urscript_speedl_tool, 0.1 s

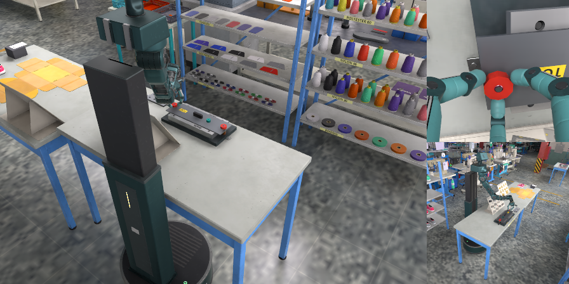R -239 1126 1784, 5 99 -12, 32 -12 -94, 35, tips 0 -25 152, 23 13 152, -22 13 153. Base. Camera 1204, -1 62 78, 100 1 0

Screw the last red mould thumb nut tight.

speedl(in_tool([0.000, 0.004, -0.008, -0.01, 0.19, -1.80]), a=5)
rq_move(181)
set_thumb([0.000, -0.021, 0.004])
set_index([0.018, 0.012, 0.004])
set_middle([-0.024, 0.012, 0.000])
set_base([0.000, 0.000, 0.00])
